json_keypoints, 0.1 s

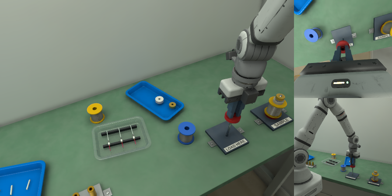R 489 -146 121, 0 0 -100, 0 -100 0, 13. Base. Camera 113 195 608, 72 -16 -68, -26 -96 -5
{"arm": {"points": [488.1, -146.6, 241.1, 488.5, -129.5, 121.1, 488.5, -162.6, 121.0]}, "base": [0.0, 0.0, 0.000]}

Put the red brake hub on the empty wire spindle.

{"arm": {"points": [488.2, -146.4, 228.9, 488.6, -131.9, 108.9, 488.6, -160.3, 108.8]}, "base": [0.2, 0.0, 0.000]}
